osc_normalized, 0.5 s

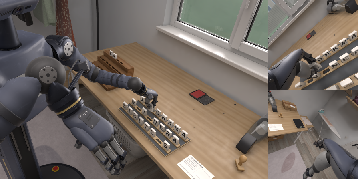R 513 -203 1225, 0 0 -100, 100 0 0, 96, tips 15 -12 123, 21 106 124, 4 106 125, -13 107 122, -28 104 102. L 480 445 872, 4 8 -100, -53 -85 -9, 7, tips 15 -35 124, 24 -57 125, 6 -58 125, -10 -40 57, -21 -40 52. Base. Camera 680 -490 1646, -26 78 -58, 93 36 8

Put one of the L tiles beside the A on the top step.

[0.000, 0.000, 0.000, 0.000, 0.000, 0.000, -1.00, 0.000, 0.000, 0.000, 0.000, 0.000, 0.000, 0.000, 0.000, 0.000, 0.000, 0.000, 0.000, 0.000, 0.000, 0.000, -0.392, 0.510, 0.248, 0.000, 0.000, 0.000, 1.00, 0.000, 0.000, 0.000, 0.000, 0.000, 0.000, 0.000, 0.000, 0.000, 0.003, -0.015, -0.010, 0.000, 0.000, 0.000, 0.000, 0.000, 0.000]
